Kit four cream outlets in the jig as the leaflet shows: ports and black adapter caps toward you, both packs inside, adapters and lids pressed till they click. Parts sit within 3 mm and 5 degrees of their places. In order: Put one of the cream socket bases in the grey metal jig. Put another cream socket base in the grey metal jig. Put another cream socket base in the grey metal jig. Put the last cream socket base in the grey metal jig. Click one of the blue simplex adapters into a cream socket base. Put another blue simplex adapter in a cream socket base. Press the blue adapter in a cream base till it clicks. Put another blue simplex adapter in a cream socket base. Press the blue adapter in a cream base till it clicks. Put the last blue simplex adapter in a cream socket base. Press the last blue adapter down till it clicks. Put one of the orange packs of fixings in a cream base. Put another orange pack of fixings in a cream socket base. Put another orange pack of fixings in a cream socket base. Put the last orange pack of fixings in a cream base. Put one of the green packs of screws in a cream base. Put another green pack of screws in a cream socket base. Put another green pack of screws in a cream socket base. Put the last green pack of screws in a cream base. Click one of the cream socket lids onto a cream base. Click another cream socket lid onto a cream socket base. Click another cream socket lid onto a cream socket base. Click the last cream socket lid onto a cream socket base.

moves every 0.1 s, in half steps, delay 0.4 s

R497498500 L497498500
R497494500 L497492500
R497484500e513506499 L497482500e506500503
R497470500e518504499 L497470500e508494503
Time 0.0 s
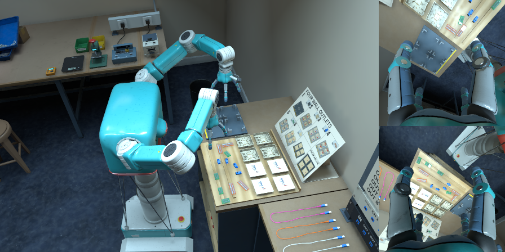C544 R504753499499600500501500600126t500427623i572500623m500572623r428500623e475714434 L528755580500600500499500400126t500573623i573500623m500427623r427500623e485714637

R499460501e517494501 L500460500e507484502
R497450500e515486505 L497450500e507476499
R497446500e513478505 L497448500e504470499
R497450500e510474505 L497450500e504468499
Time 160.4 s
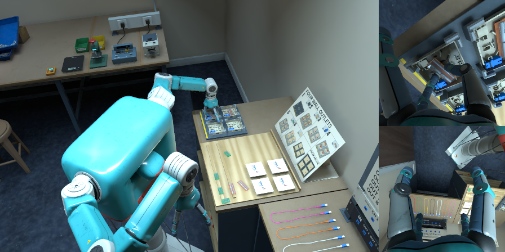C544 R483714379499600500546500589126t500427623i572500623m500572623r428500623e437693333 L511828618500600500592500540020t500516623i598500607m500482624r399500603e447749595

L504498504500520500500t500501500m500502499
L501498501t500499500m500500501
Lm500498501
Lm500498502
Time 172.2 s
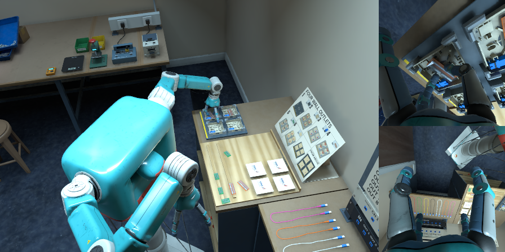C544 R483714379499600500546500589126t500427623i572500623m500572623r428500623e437693333 L512828619487599495593514533017t500515623i598500607m500484623r398500603e456748595

L506502500500508500500t500501500
L503502500501516499500m500502499
L501500501501522499500t500498499
L500500500500522500500
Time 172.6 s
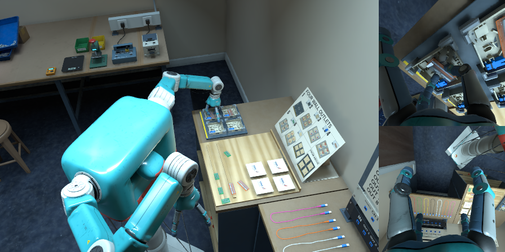C544 R483714379499600500546500589126t500427623i572500623m500572623r428500623e437693333 L513828619487599495594514531018t500515624i598500607m500484624r398500603e458748595

L500500500500520500500t500496498
L500500500499512499500t500496498
Lt500495497
L499500501500502500500t500496498
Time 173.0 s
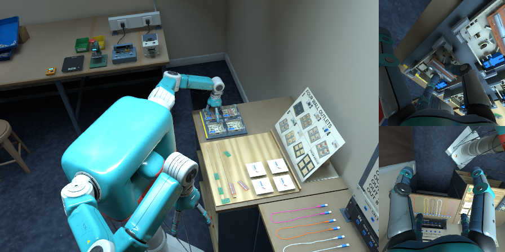C544 R483714379499600500546500589126t500427623i572500623m500572623r428500623e437693333 L514828619486599498597514519017t500516624i598500607m500485623r398500603e458747595

hold
Lt500498500
L499500501500498500500
hold
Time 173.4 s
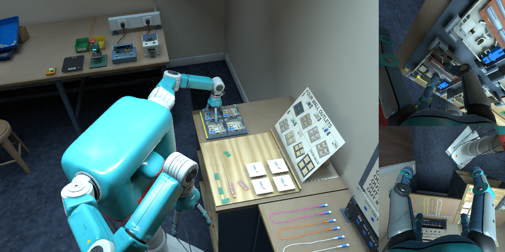C544 R483714379499600500546500589126t500427623i572500623m500572623r428500623e437693333 L514828619486599498598514512016t500514623i598500607m500485623r398500603e458747595

L500500503
hold
hold
hold
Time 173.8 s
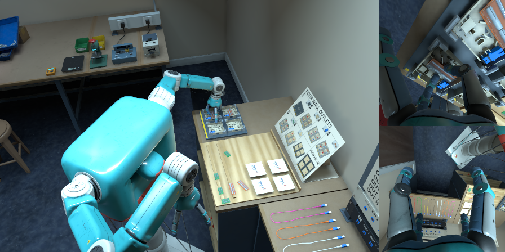C544 R483714379499600500546500589126t500427623i572500623m500572623r428500623e437693333 L514828619486599498598514512016t500514623i598500607m500484623r398500603e459747595

Lt500504499m500497500
hold
Lt500504499
Lt500505501m500497500
Lm500497500
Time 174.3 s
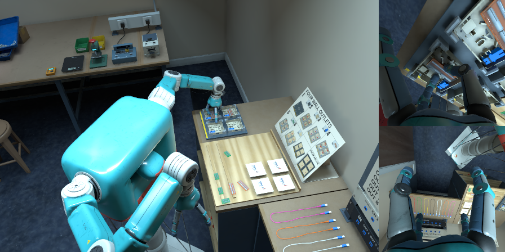C544 R483714379499600500546500589126t500427623i572500623m500572623r428500623e437693333 L514828619486599498598514512016t500514623i598500607m500484623r398500603e459747595

Lt500502501m500497500
Lm500496500
Lm500498500
Lm500500501
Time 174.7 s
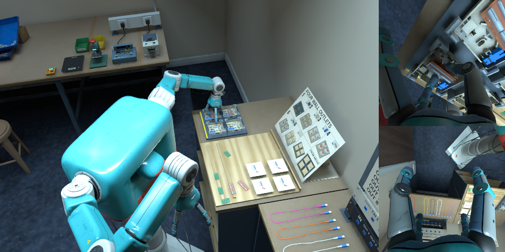C544 R483714379499600500546500589126t500427623i572500623m500572623r428500623e437693333 L514828619486599498598514512026t500520623i598500607m500481623r398500603e459747595

Lm500501500
Lt500501500
hold
L499496499
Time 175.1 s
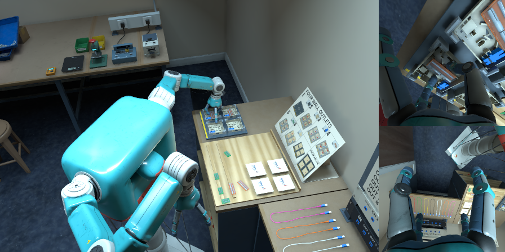C544 R483714379499600500546500589126t500427623i572500623m500572623r428500623e437693333 L514828619486599498598514512029t500521623i598500607m500478623r398500603e459747595

L499478499
L500462497e487484506
L507460478500496500500
L512466451500494500500
L519478423500494500500
L524490405500492500500m500499500
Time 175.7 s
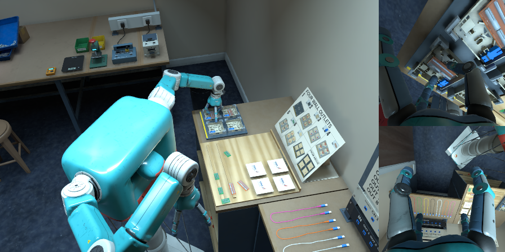C544 R483714379499600500546500589126t500427623i572500623m500572623r428500623e437693333 L514824619486599498598514512029t500521623i598500607m500479623r398500603e457745596

L528496397499490499500
L529498395499488499500
L528498394500488500500e523526490
L528498397501490499500e528532486
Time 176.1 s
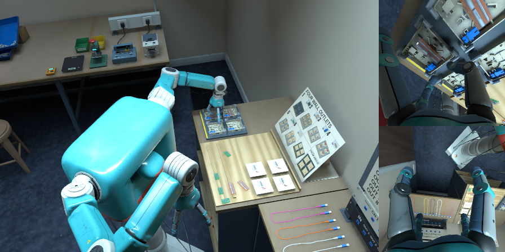C544 R483714379499600500546500589126t500427623i572500623m500572623r428500623e437693333 L517820606486599498598514516029t500521623i598500607m500479623r398500603e456743597

L526498395500490497500
L526498395499490499500
L526498395499490499500
L528498397500490497500
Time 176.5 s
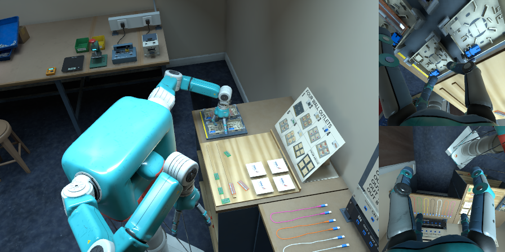C544 R483714379499600500546500589126t500427623i572500623m500572623r428500623e437693333 L523819583487599498596513525030t500522623i598500607m500478623r398500603e460747596

L526498395500490497500
L528496394501490499500
L528496394500490497500
L526498395500490497500
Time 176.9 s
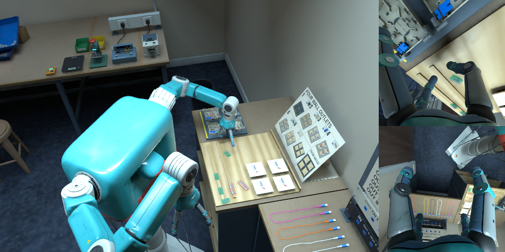C544 R483714379499600500546500589126t500427623i572500623m500572623r428500623e437693333 L530820557490599497594511533030t500522623i598500607m500478623r398500603e471755590

L526498395502490496500e555548439
L526498395502490496500e554548432
L526498395502490496500e553540427
L526496395502490496500e554530426
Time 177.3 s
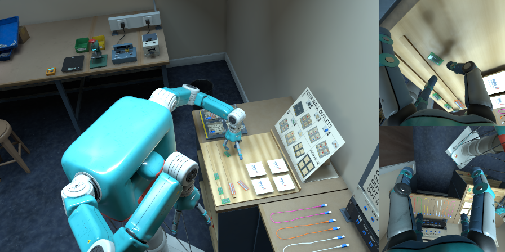C544 R483714379499600500546500589126t500427623i572500623m500572623r428500623e437693333 L536819534492600497591509540030t500522623i598500607m500478623r398500603e484764581

L526496395502490496500e561514431
L525498396502490496500e559510428
L523502406500490494500e549508432
L518506422500492494500e541498444
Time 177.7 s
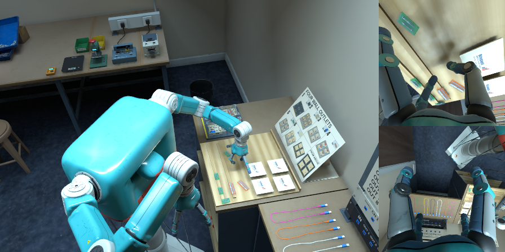C544 R483714379499600500546500589126t500427623i572500623m500572623r428500623e437693333 L542819511495600499588505547030t500522623i598500607m500478623r398500603e496773565

L513514443502492496500e528498456
L507518464500494497500
L502512485
L499502496
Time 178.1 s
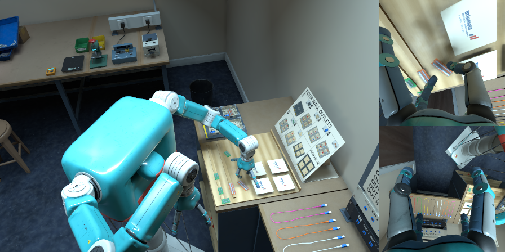C544 R483714379499600500546500589126t500427623i572500623m500572623r428500623e437693333 L548820490499600500584501554030t500522623i598500607m500478623r398500603e507774550

hold
hold
L493502501501498499500
L489510502501496499500
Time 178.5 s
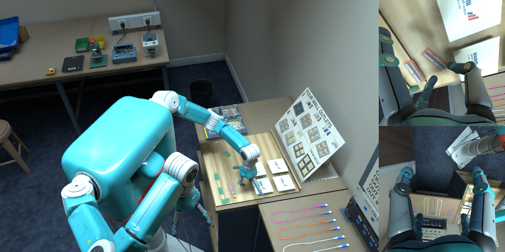C544 R483714379499600500546500589126t500427623i572500623m500572623r428500623e437693333 L549823485500600500583500556030t500522623i598500607m500478623r398500603e509775546

L490518501
L496522501
L499522501
L499520501
L497514500
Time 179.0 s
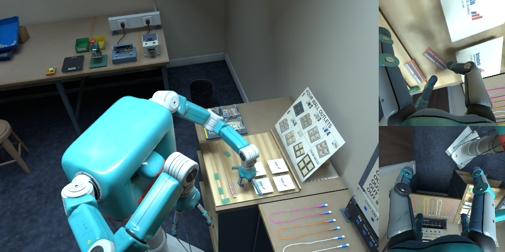C544 R483714379499600500546500589126t500427623i572500623m500572623r428500623e437693333 L547825485500600501582499557030t500522623i598500607m500478623r398500603e508776546

L497506500
hold
hold
L500498500
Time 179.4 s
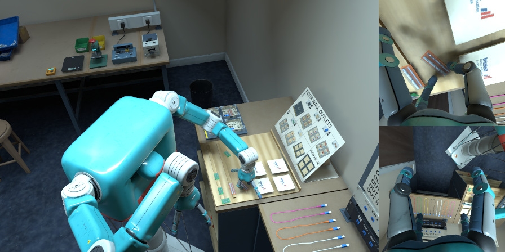C544 R483714379499600500546500589126t500427623i572500623m500572623r428500623e437693333 L547830485500600501582499557030t500522623i598500607m500478623r398500603e507777545

hold
Lt500496500i499500502m500504500r505500505
Lt500495500
Lm500504500
Lt500495500m500505500
Lt500495500m500505500
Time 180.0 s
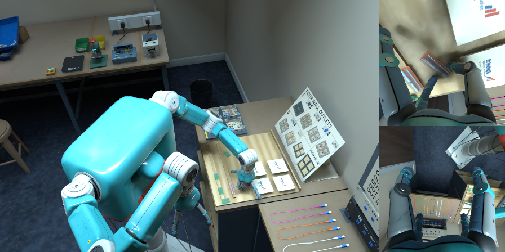C544 R483714379499600500546500589126t500427623i572500623m500572623r428500623e437693333 L547831485500600501582499557030t500522623i598500607m500478623r398500603e506777545

Lt500499500m500501500
Lt500496497i498500502m500507496r502500502
L499498501t500495496i496500503m500509495r505500504
Lt500493497i496500504m500510496r505500504
